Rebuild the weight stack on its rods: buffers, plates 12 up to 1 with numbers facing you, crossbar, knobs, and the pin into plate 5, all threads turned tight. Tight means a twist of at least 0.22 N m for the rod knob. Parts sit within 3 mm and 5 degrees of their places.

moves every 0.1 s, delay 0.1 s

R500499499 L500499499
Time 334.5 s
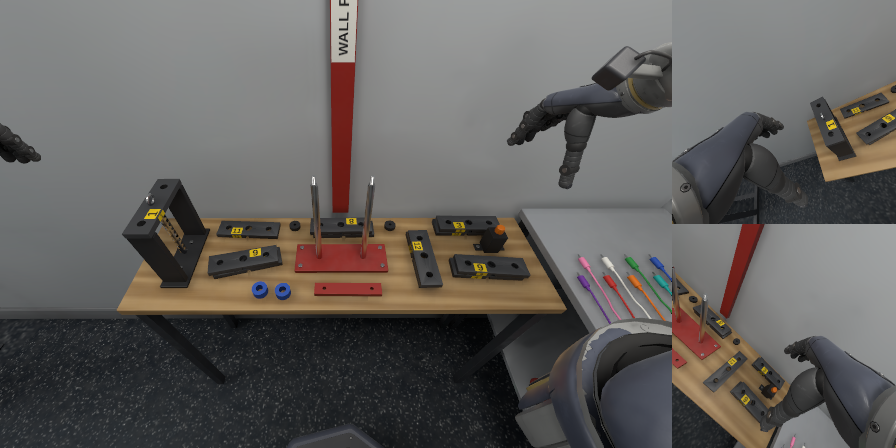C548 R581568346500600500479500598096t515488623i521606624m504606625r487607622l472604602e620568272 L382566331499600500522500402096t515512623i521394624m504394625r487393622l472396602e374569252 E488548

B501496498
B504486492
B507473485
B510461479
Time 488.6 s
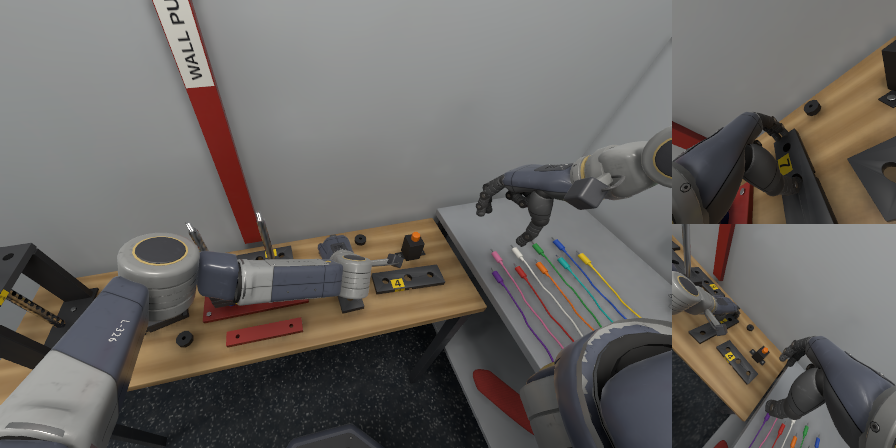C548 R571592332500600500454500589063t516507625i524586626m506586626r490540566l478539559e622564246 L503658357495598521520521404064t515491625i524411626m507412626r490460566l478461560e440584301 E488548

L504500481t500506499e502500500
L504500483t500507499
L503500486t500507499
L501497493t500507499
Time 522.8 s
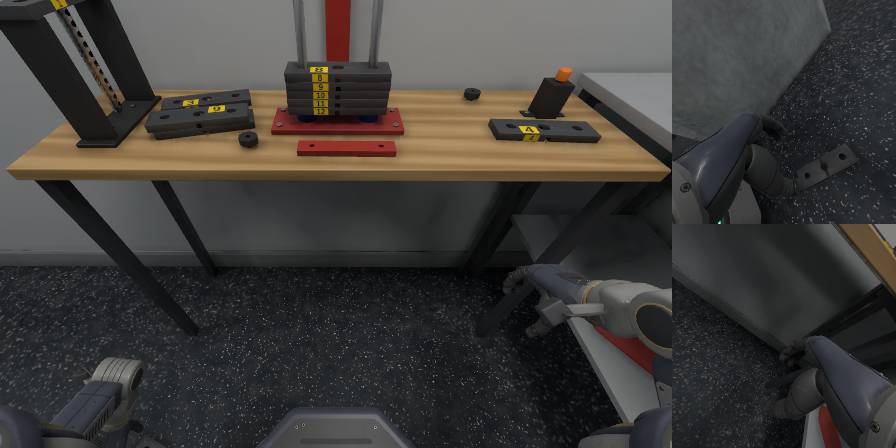C548 R582620307499600500501500600063t516507625i524586626m506586626r490540566l478539559e599615221 L378707264500600500539500592071t515496624i523410625m506410626r490460566l479461560e398615225 E500548

R500521499e499522500 L500521500e500521500
R500521499e499522500 L501521500e500521501
R500521500e498522501 L500521499e500521501
R500520500e500520500 L500519500e500520500
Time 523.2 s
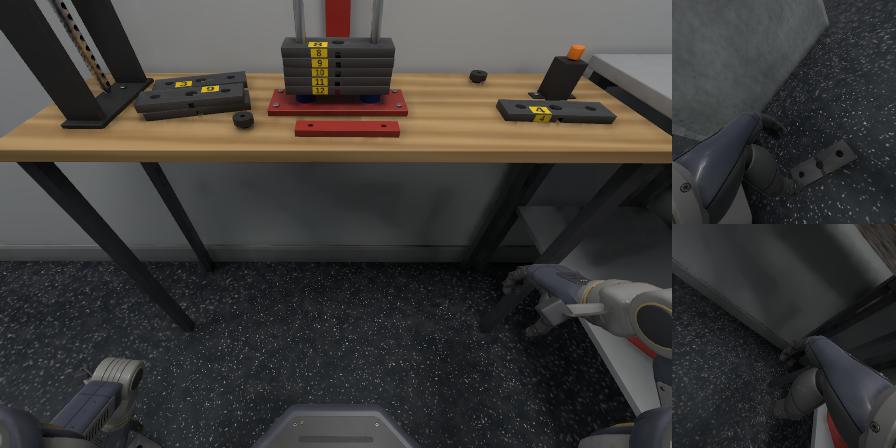C548 R582620307499600500501500600063t516507625i524586626m506586626r490540566l478539559e599617222 L379707264500600500539500592071t515496624i523410625m506410626r490460566l479461560e398616225 E500548

R500520499e501520500 L500520500e500521500
R500521499e502520500 L500521500e500522500
R500522500e499523501 L500522500e501522501
R500521500e498522501 L500521500e501521501
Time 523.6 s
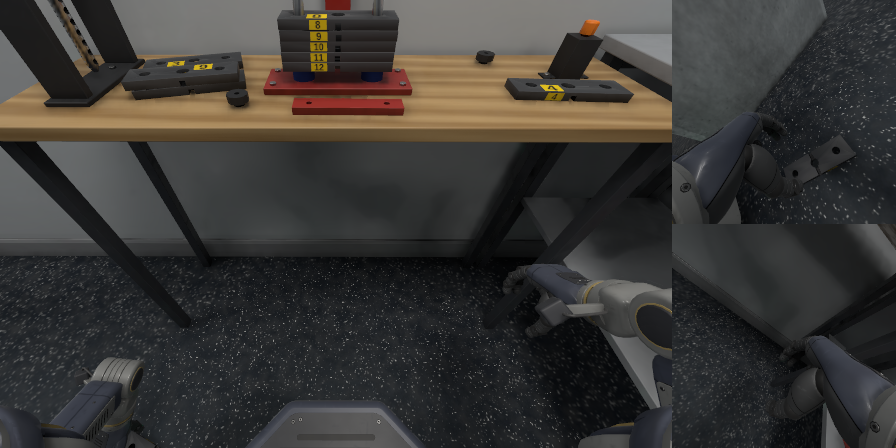C548 R582620307499600500501500600063t516507625i524586626m506586626r490540566l478539559e599615221 L379707264500600500539500592071t515496624i523410625m506410626r490460566l479461560e398615225 E500548

R500520499e500519500 L500520500e500520500
R501520499e503518499 L500520500e500520500
R500521500e501520500 L500520499e500521500
R500520500e500520500 L500520499e500521500
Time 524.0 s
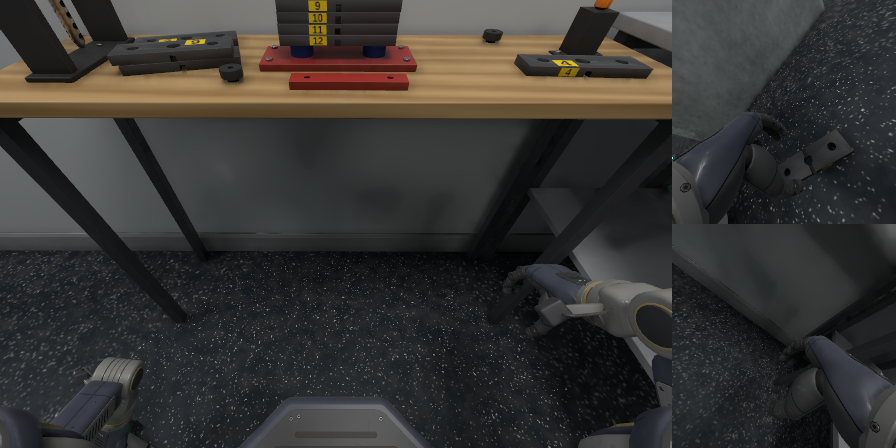C548 R582620307499600500501500600063t516507625i524586626m506586626r490540566l478539559e599615221 L378707265500600500539500592071t515496624i523410625m506410626r490460566l479461560e398615225 E500548

R500519499e502519500 L500520500e500520501
R500518499e504517500 L500518500e500520500
R500516500e506515502 L500515500e499519498
R500511500e505512503 L500511500e499514499
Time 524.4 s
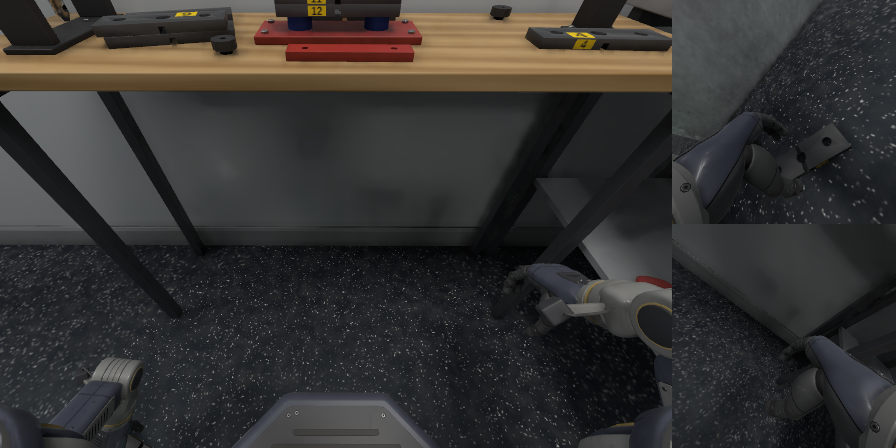C548 R582619307499600500501500600063t516507625i524586626m506586626r490540566l478539559e600614221 L379706264500600500539500592071t515496624i523410625m506410626r490460566l479461560e398615225 E500548

R500506499e502507501 L500506500e499507500
Re500502500 Le500502501
R500500500
hold
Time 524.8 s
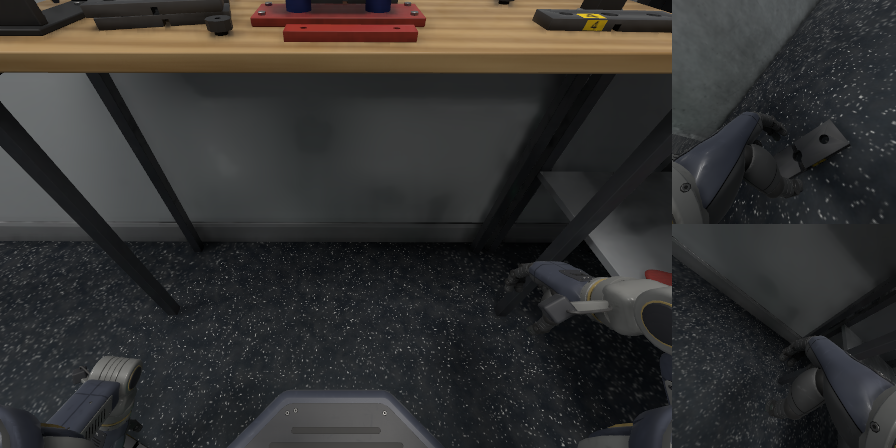C548 R582618307499600500501500600063t516507625i524586626m506586626r490540566l478539559e602613222 L379705264500600500539500592071t515496624i523410625m506410626r490460566l479461560e397614225 E500548

hold
L498508497t500498500
L497516495i500502500m500501500
L498518496
L499517498
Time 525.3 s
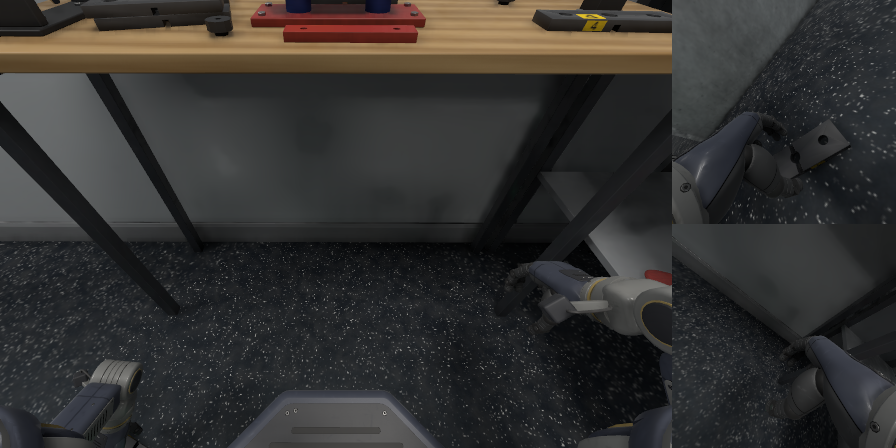C548 R582618307499600500501500600063t516507625i524586626m506586626r490540566l478539559e602613222 L378708263500600500539500592069t515495624i523411625m506410626r490460566l479461560e398615225 E500548

L499516499
L500513499
L500507500
hold
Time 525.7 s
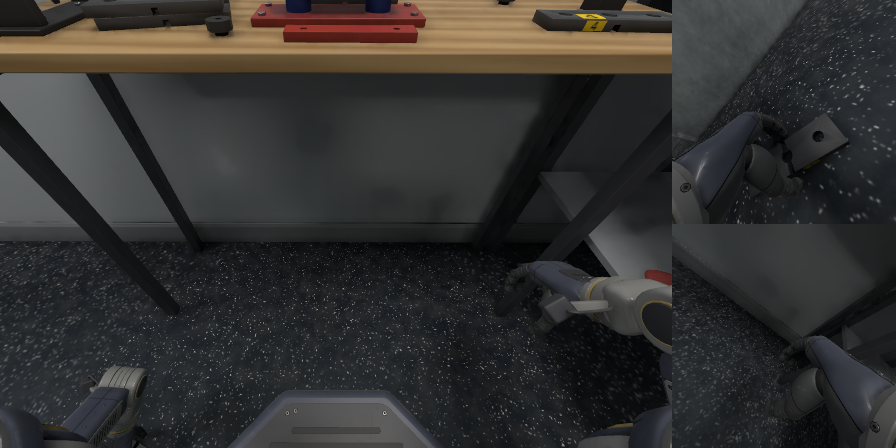C548 R582618307499600500501500600063t516507625i524586626m506586626r490540566l478539559e602613222 L378716263500600500539500592068t515495624i523412625m506411626r490460566l479461560e400618228 E500548

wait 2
Lm501501499
L500501500
L501501500
hold
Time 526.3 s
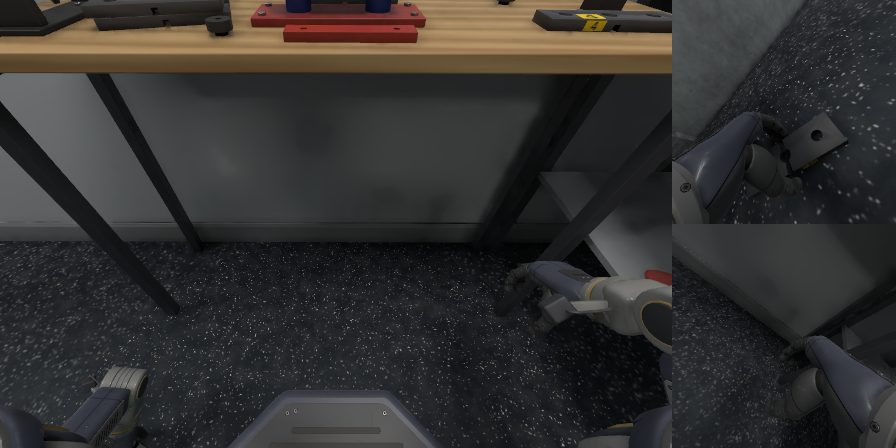C548 R582618307499600500501500600063t516507625i524586626m506586626r490540566l478539559e602613222 L377716263500600500539500592067t515495624i523412625m507412625r490460566l479461560e400618228 E500548

L501501500m500500501
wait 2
Lt500491500i500508500m500508500
Lt500487500i500512500m500512500
Lt500488500i500512500
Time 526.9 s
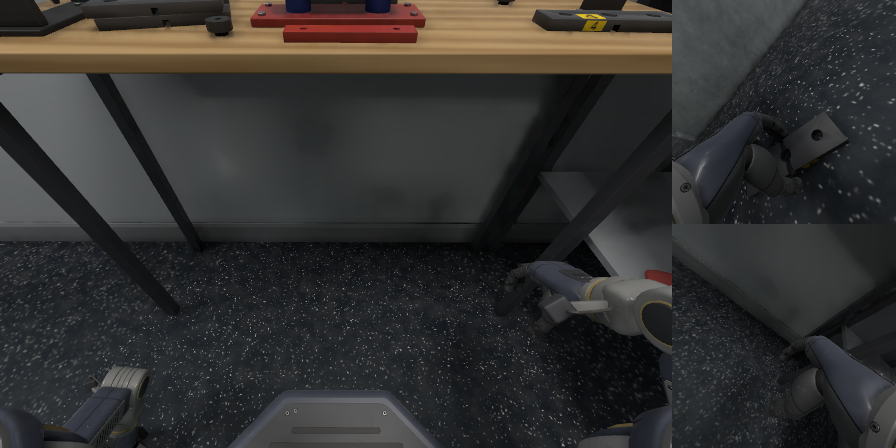C548 R582618307499600500501500600063t516507625i524586626m506586626r490540566l478539559e602613222 L377716263500600500539500592059t515490624i523417625m507414625r490460566l479461560e400618229 E500548

L501501501t500499500m499512500
Lt501488499i500506499m499503499r500500499l500500499
Lt502473495i499512498m499509497r500500497l500500497
Lt504461489i498518496m499515495
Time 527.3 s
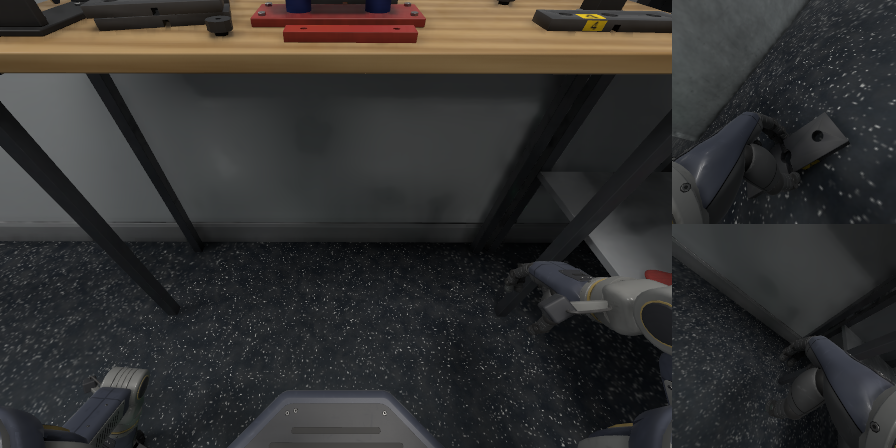C548 R582618307499600500501500600063t516507625i524586626m506586626r490540566l478539559e602613222 L377716263500600500539500592049t515486624i524421626m506421625r490460565l479461559e400618228 E500548

Li498520496r500500497l501500497
L500499500t504463488i498523495m500519494r500500497
L501495500l501499498
L501488500r500500497l500499498
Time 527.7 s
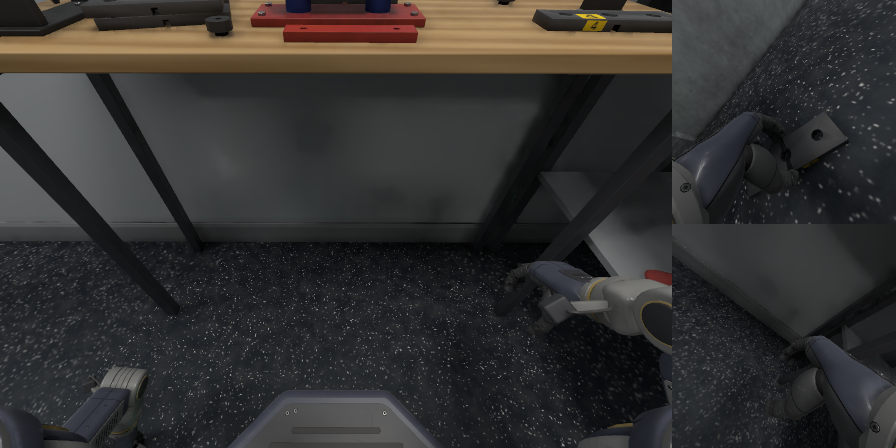C548 R582618307499600500501500600063t516507625i524586626m506586626r490540566l478539559e602613222 L378715263500600501539499592046t515482624i523421625m507421625r490460561l479460555e400618228 E500548

L499480500e493491494
L498475500m499518495r500499497l500500498
L499470500
L500472500l500499498e492491492
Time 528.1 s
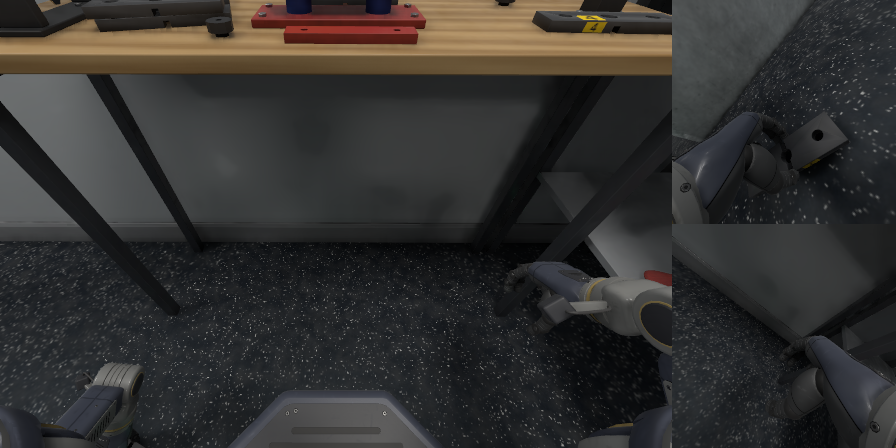C548 R582618307499600500501500600063t516507625i524586626m506586626r490540566l478539559e602613222 L378708263500600500539500592046t515483624i523421625m507421625r490459558l479460553e399616225 E500548

L499480499e491491496
L500488500r499499499e494494499
Le497497501
hold
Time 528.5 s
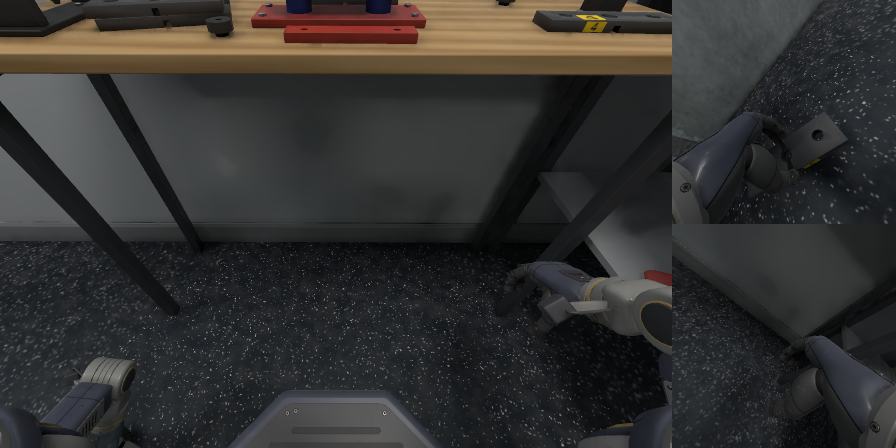C548 R582618307499600500501500600063t516507625i524586626m506586626r490540566l478539559e602613222 L378702263500600500539500592046t515483624i523421625m506421625r490459557l478459552e396612223 E500548

L500497499500500500500t503463488r500498499l500499499
hold
hold
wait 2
R501497499 L500494500
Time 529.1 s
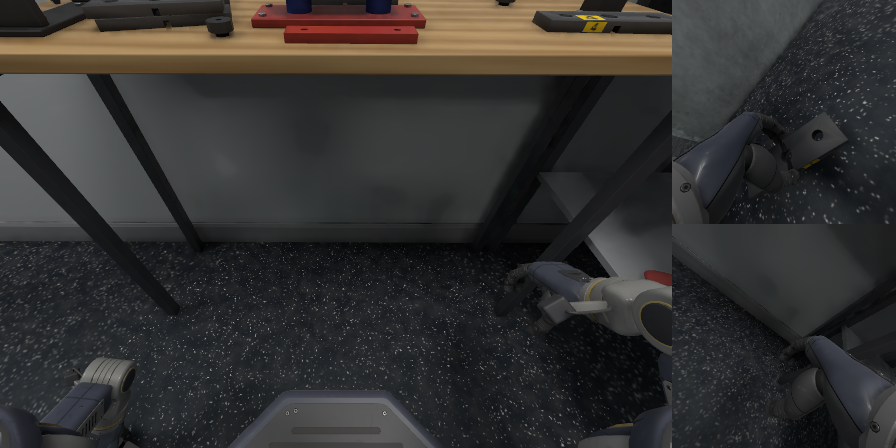C548 R582618307499600500501500600063t516507625i524586626m506586626r490540566l478539559e602613222 L378702263500600500539500592046t515483624i523421625m506421625r490457556l478458551e396612222 E500548

R501493499e500494501 L500490500e498492500
R500490500e499490500 L499486500e498487501
R500488500e499487500 L499484500e499485501
R500485500e499484500 L500482500e500484500
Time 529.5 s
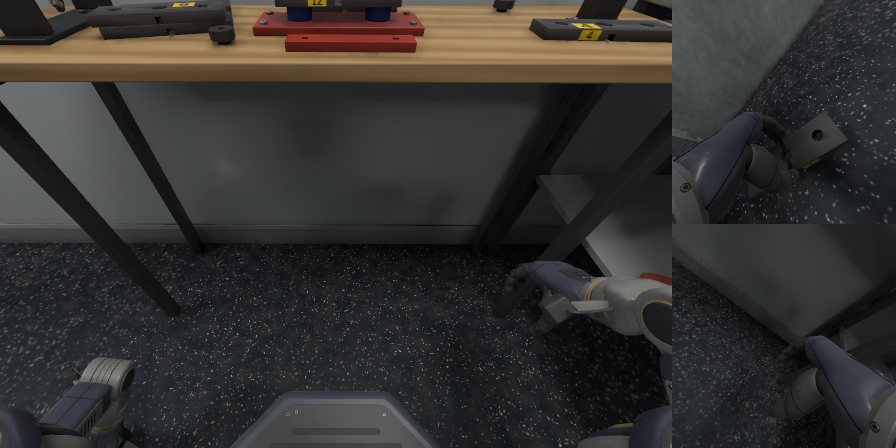C548 R582618307500600500501500600063t516507625i524586626m506586626r490540566l478539559e602614222 L378701263500600500539500592046t515483624i523421625m506421625r490457556l478458551e395612222 E500548

R501482499e499481500 L500479500e500481500
R501479499e501479500 L500476500e500479499
R500476500e503478502 L500473500e499478498
R500475500e504477504 L500471500e499477498
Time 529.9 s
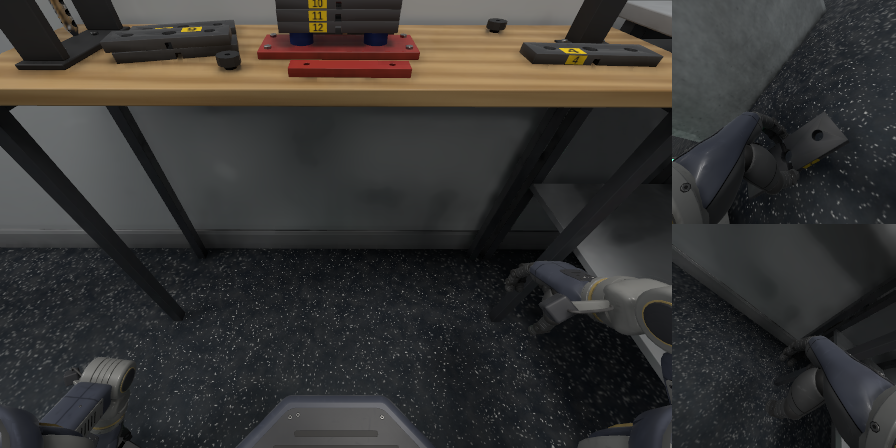C548 R582617307500600500501500600063t516507625i524586626m506586626r490540566l478539559e603613222 L378701263500600500539500592046t515483624i523421625m506421625r490457556l478458551e395612222 E500548

R501477499e502478502 L500473500e499478498
R501480499e500480500 L500476500e499479499
R500481499e500481500 L500478500e500480500
R500481499e500481500 L500477500e500480500
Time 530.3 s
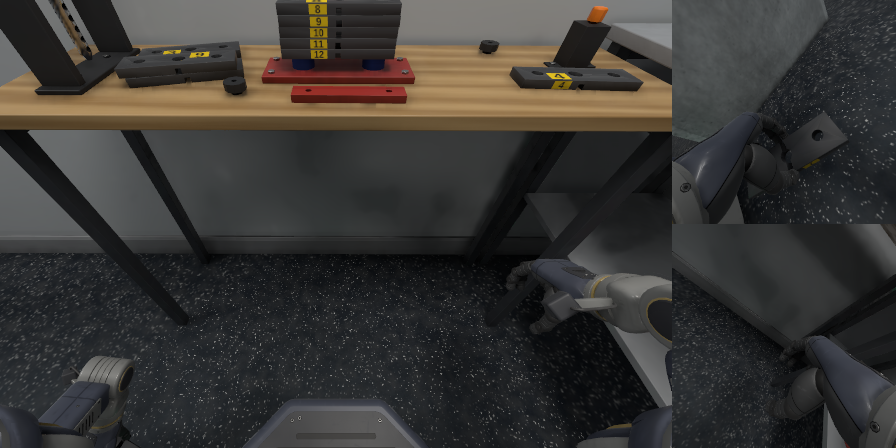C548 R582616307499600500501500600063t516507625i524586626m506586626r490540566l478539559e603612223 L378700263500600500539500592046t515483624i523421625m506421625r490457556l478458551e395611222 E500548

R501480500e500480500 L500476500e499479499
R501481500e499480500 L500477499e500479500
R501481499e499480499 L500478499e500479500
R501479499e500480500 L500476500e499479499
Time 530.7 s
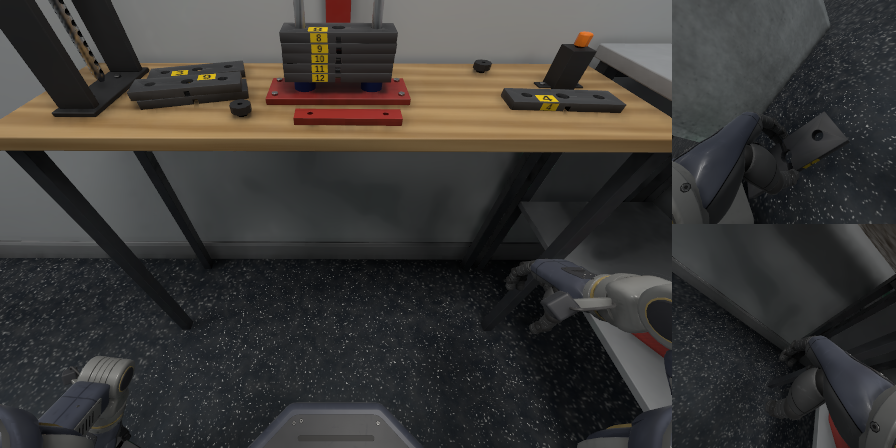C548 R582617307499600500501500600063t516507625i524586626m506586626r490540566l478539559e603612223 L378700263500600500539500592046t515483624i523421625m506421625r490457556l478458551e395611222 E500548

R500480499e501480501 L500476500e499479500
R500481500e500481500 L500477500e500480500
R501481500e499481500 L500478500e500480500
R501480499e500480500 L500476500e499479499
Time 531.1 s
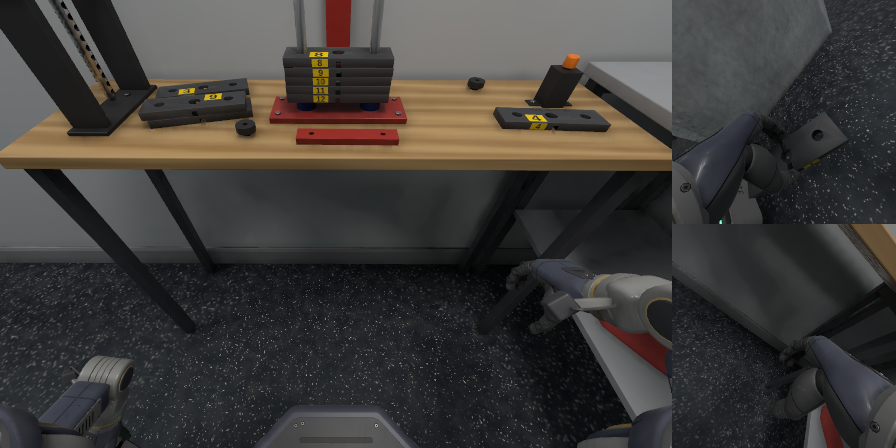C548 R582616307500600500501500600063t516507625i524586626m506586626r490540566l478539559e603613223 L378700263500600500539500592046t515483624i523421625m506421625r490457556l478458551e395612222 E500548

R500482499e500481499 L500478500e499480500
R500482499e499481500 L500478499e500480500
R501479499e500480501 L501476499e500479499
R501479499e501479501 L500476500e500479499
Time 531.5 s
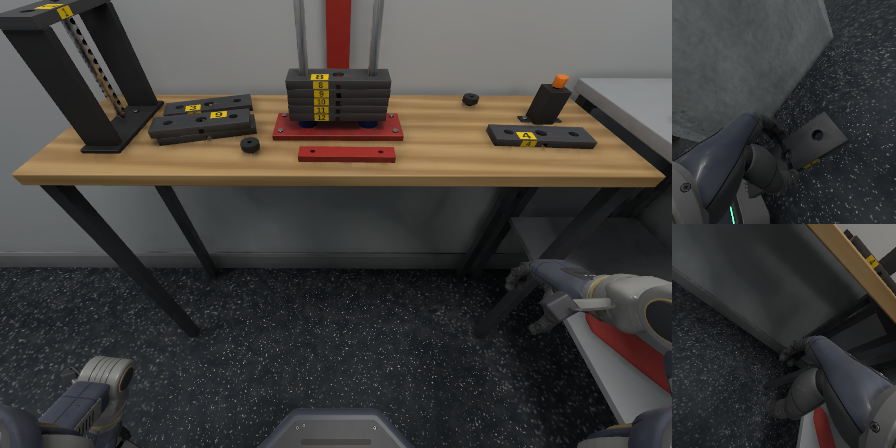C548 R582616307499600500501500600063t516507625i524586626m506586626r490540566l478539559e603612223 L378700263500600500539500592046t515483624i523421625m506421625r490457556l478458551e395611222 E500548

R501481500e500480501 L500477500e500480500
R501481500e499481500 L500477500e500480500
R500481499e499480500 L500477499e499479500
R500481499e499481499 L500478499e499479500
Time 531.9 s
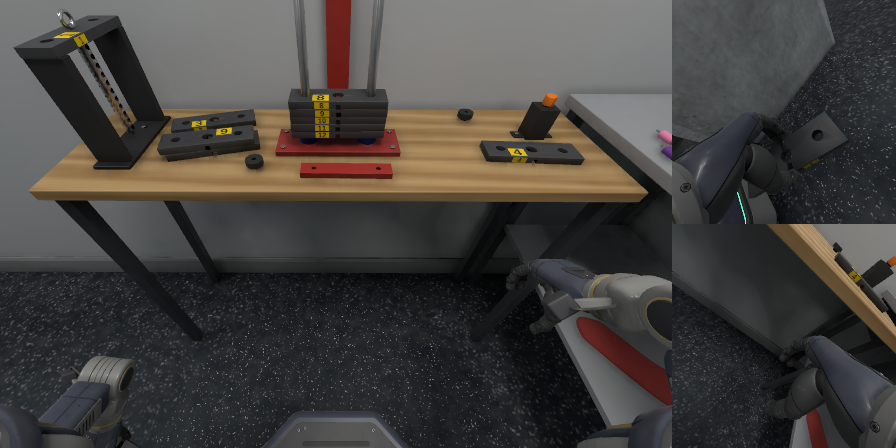C548 R582617307500600500501500600063t516507625i524586626m506586626r490540566l478539559e603612223 L378700263500600500539500592046t515483624i523421625m506421625r490457556l478458551e395611222 E500548

R501479499e500480501 L500476500e499479499
R501480499e501480500 L501476500e500480499
R501481499e500481500 L500477500e500480499
R501480499e500480501 L500477500e499480499
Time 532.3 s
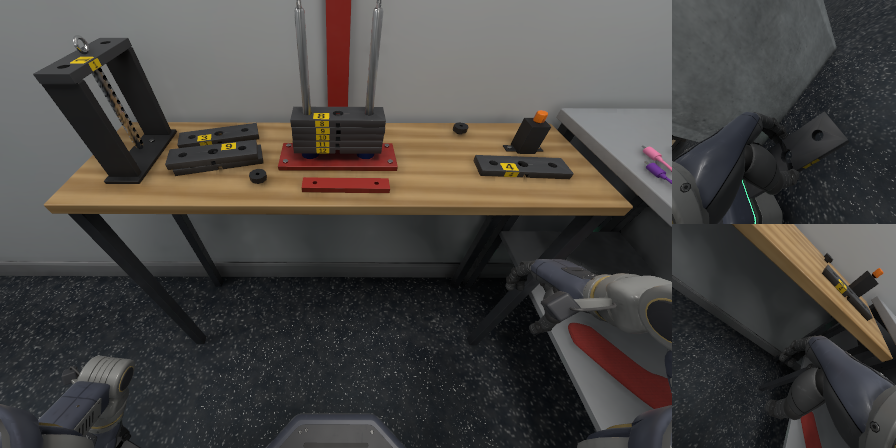C548 R582616307499600500501500600063t516507625i524586626m506586626r490540566l478539559e603612223 L378700263500600500539500592046t515483624i523421625m506421625r490457556l478458551e395611222 E500548

R501481499e500480500 L500477500e499480500
R501481499e500480500 L500477499e499480499
R501482500e499481500 L500478499e500480500
R500480500e500480501 L501477500e500479500
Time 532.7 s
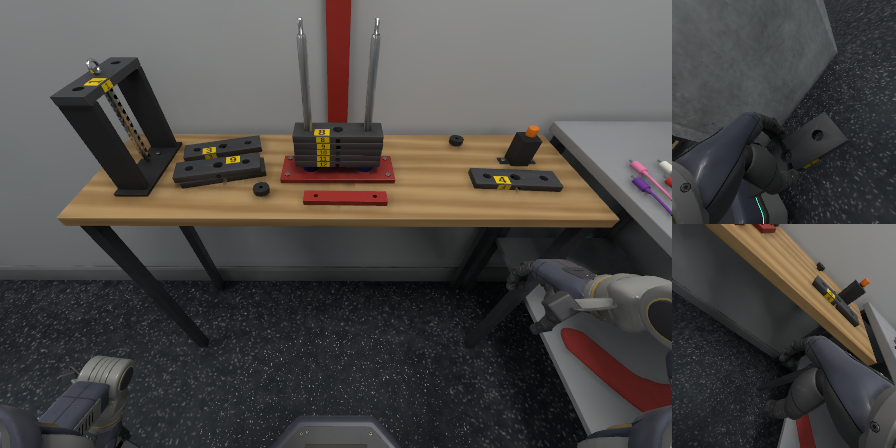C548 R582616307500600500501500600063t516507625i524586626m506586626r490540566l478539559e603612223 L378700263500600500539500592046t515483624i523421625m506421625r490457556l478458551e395611222 E500548

R500480499e499480500 L501477500e500479500
R501480499e499480500 L500476499e499479500
R501479499e501480501 L500475499e499479499
R501480499e501480501 L500476500e499480499
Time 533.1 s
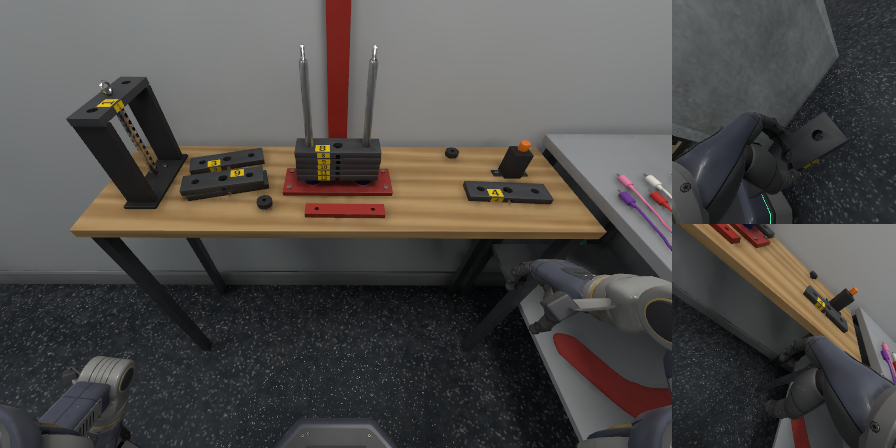C548 R582616307500600500501500600063t516507625i524586626m506586626r490540566l478539559e603614223 L378700263500600500539500592046t515483624i523421625m506421625r490457556l478458551e395612222 E500548

R501482499e500481500 L500479500e500481500
R501481499e500481500 L500478500e500480500
R501480499e500481500 L501477499e500479499
R501482499e499481499 L501478499e500480500
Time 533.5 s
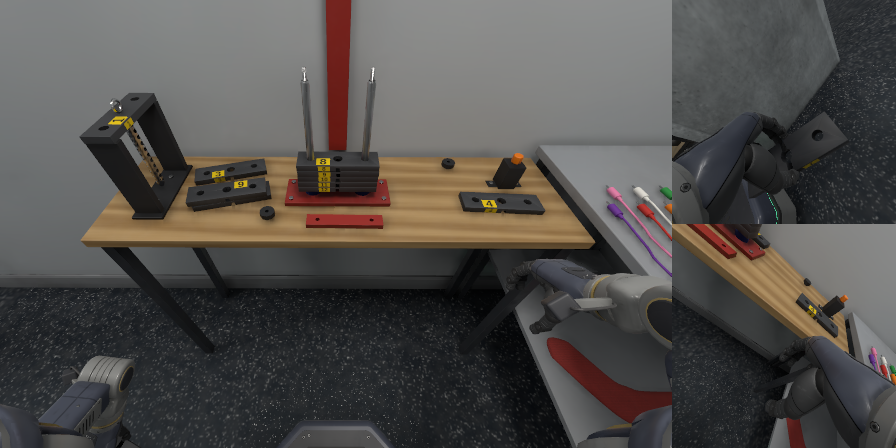C548 R582616307499600500501500600063t516507625i524586626m506586626r490540566l478539559e603612223 L378700263500600500539500592046t515483624i523422625m506421625r490457556l478458551e395611222 E500548

R501485499e496483498 L500481499e500481501
R501488499e495486497 L500484500e500483502
R500491499e497490498 L500487500e500488501
R500494499e500494500 L501491500e500494501
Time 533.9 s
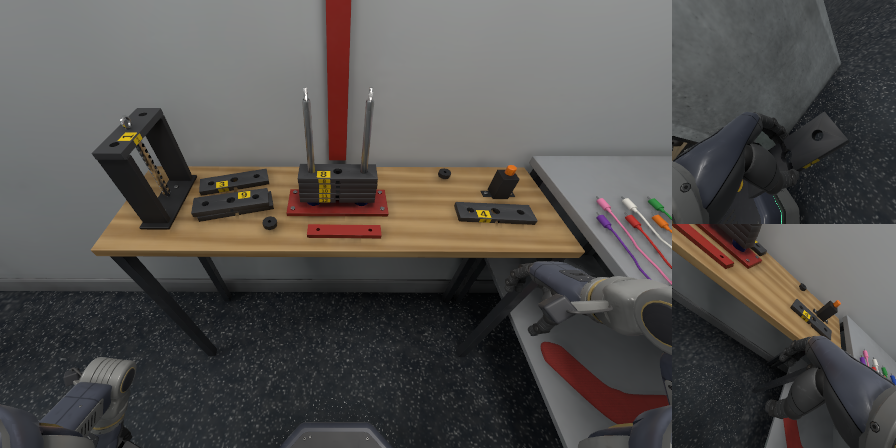C548 R582618307499600500501500600063t516507625i524586626m506586626r490540566l478539559e602613221 L378702263500600500539500592046t515483624i523421625m506421625r490457556l478458551e396612223 E500548

Re501497501 Le500498500
hold
L500495499500500500500
Lt502463488m500518495
hold
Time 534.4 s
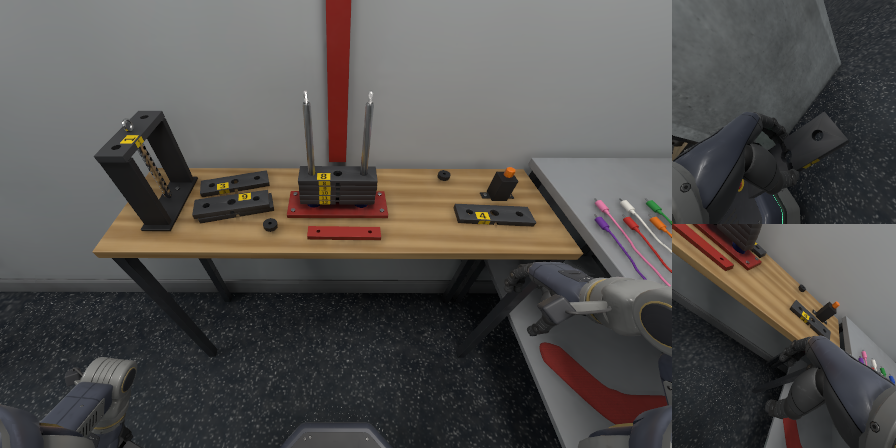C548 R582618307499600500501500600063t516507625i524586626m506586626r490540566l478539559e602613221 L378702263500600500539500592046t515483624i523421625m506421625r490457556l478458551e396612223 E500548

hold
R501496499e500496501 L501493500e499495500
R501491499e500491501 L501487500e499489500
R501485499e500484501 L500481500e499483499
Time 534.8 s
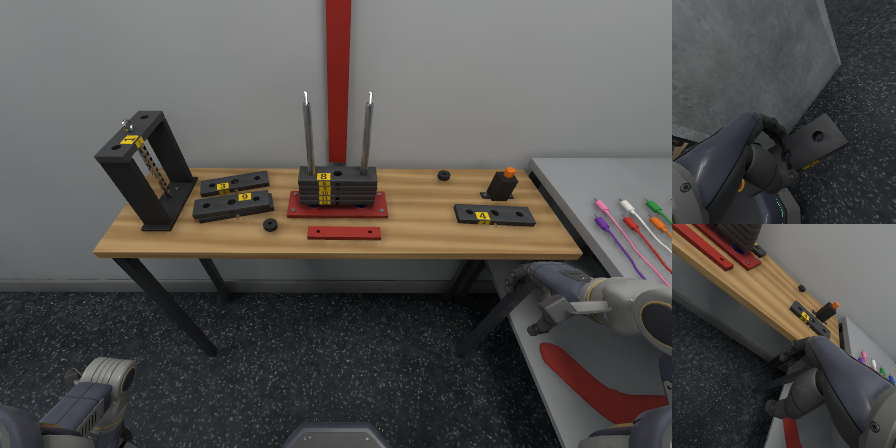C548 R582618307499600500501500600063t516507625i524586626m506586626r490540566l478539559e602613222 L378702263500600500539500592046t514482624i524422625m507421625r490457556l478458551e395611223 E500548

R501479499e502480502 L500476499e499480498
R501474499e506476504 L500471499e499478497
R501476499e504478503 L501472499e499478497
R501480499e501480501 L500476500e499479499
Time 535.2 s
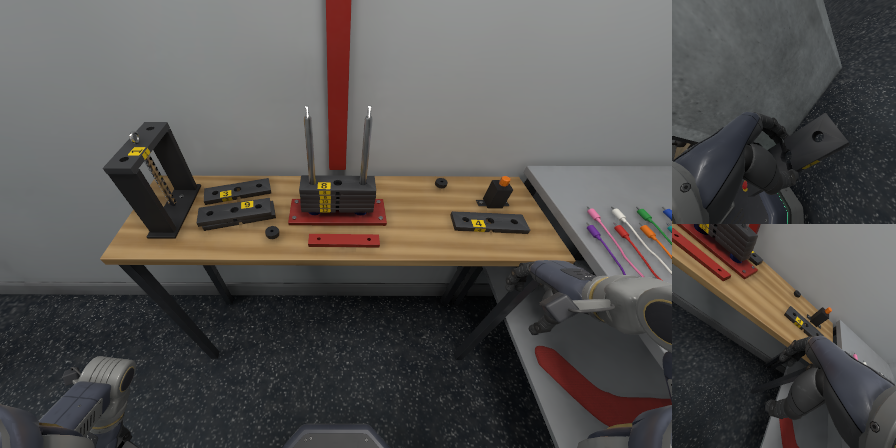C548 R582616307500600500501500600063t516507625i524586626m506586626r490540566l478539559e603611223 L378700263500600500539500592046t514482624i524422625m507421625r490457556l478458551e395610222 E500548

R501483499e499482500 L500479500e500480500
R501482499e499481500 L500478499t505463488e500480499
R501480499e500480500 L501477499e500480499
R501480499e500480501 L501477499e500479499
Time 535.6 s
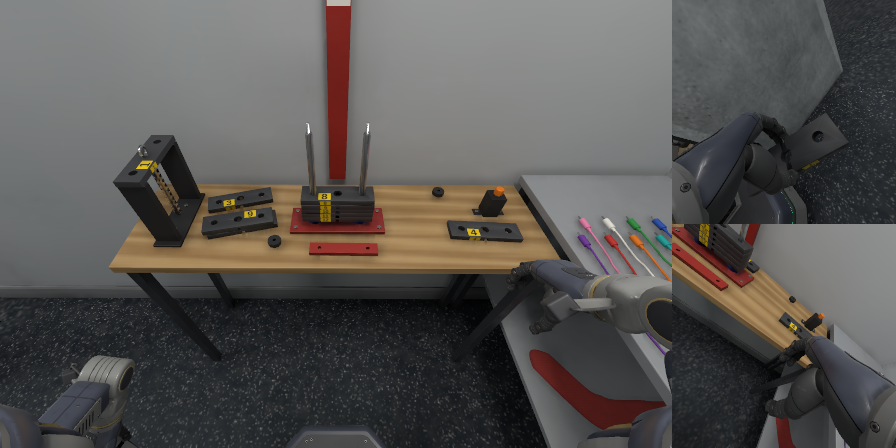C548 R582616307500600500501500600063t516507625i524586626m506586626r490540566l478539559e603612222 L378700263500600500539500592046t514482624i524422625m507421625r490457556l478458551e395611222 E500548

R501481499e499481500 L501477500e500479500
R501480499e500480500 L500477500e499479499
R501480499e500480500 L500477499e499479499
R501481499e500481500 L500477499e500479499
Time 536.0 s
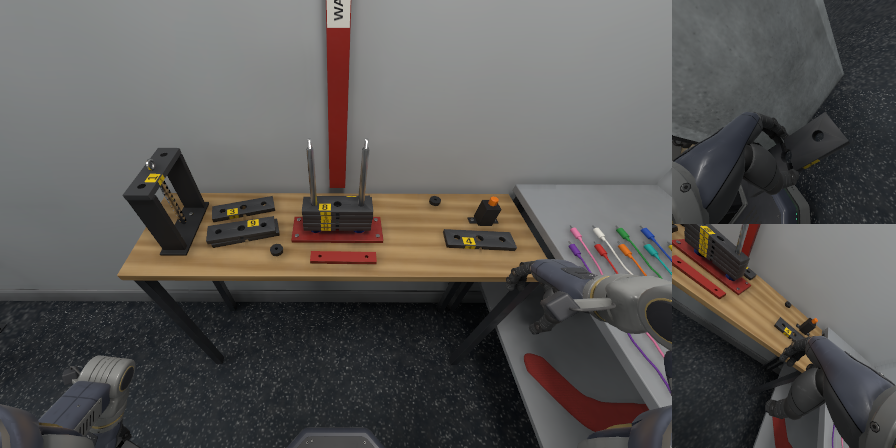C548 R582616307499600500501500600063t516507625i524586626m506586626r490540566l478539559e603612223 L378700263500600500539500592046t515483624i524422625m507421625r490457556l478458551e395611222 E500548

R501481499e499481500 L501477499e500480499
R501484499e497482498 L501480499e500480501
R501490499e495487496 L500486499e500484502
R501496499e497494498
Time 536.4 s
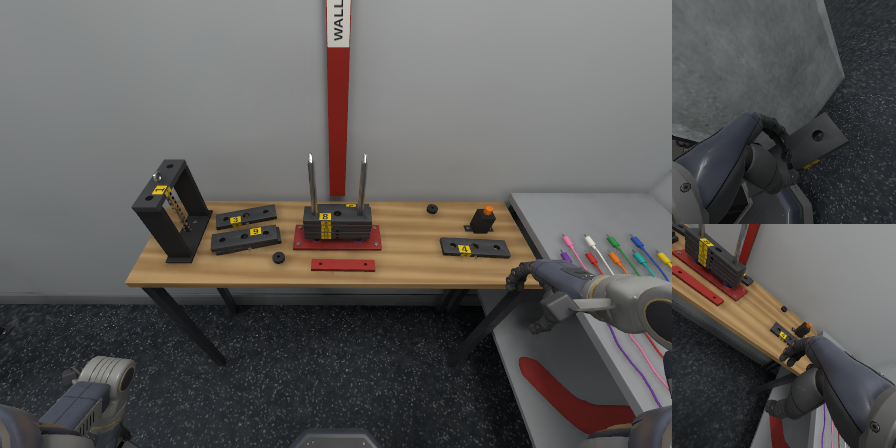C548 R582618307500600500501500600063t516507625i524586626m506586626r490540566l478539559e602612222 L378701263500600500539500592046t515483624i524422625m507421625r490457556l478458551e395611223 E500548

Re500499500 L501496500
hold
hold
Rt499498500i499502500m500502500 L501494500
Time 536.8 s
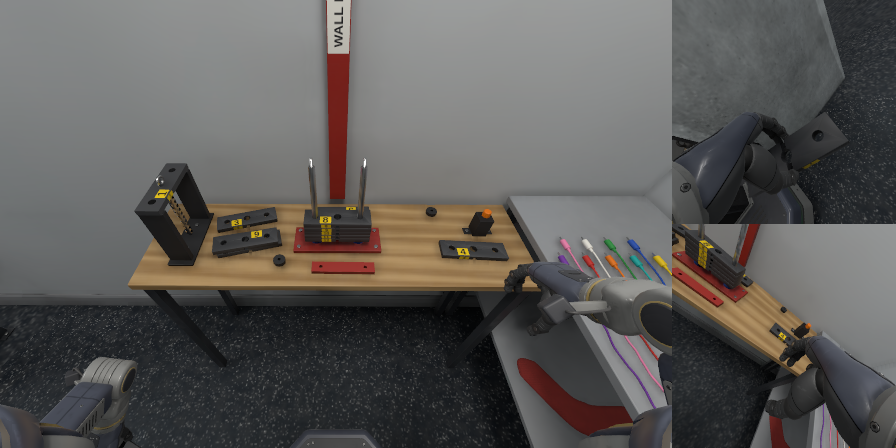C548 R582618307499600500501500600063t516507625i524586626m506586626r490540566l478539559e602613221 L378702263500600500539500592046t515483624i524422625m507421625r490457556l478458551e396612223 E500548

Rt499497500i499503500m500504500 L503490503500503500500
Ri500503500 L506485508501506500500
L511477513502509501500
R501499500500500501500 L514470518502512502500
